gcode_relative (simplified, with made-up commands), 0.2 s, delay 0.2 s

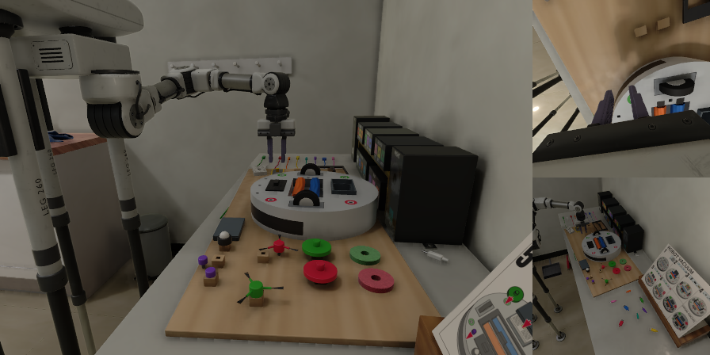R 614 213 125, 0 0 -100, 100 1 0, 28. Base. Camera 720 -696 339, -15 95 -29, 99 15 -2

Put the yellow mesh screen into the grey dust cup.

G91 G1 X-4.9 Y52.6 Z0.2 A-0.2 B-0.1 C0.7 S27.6
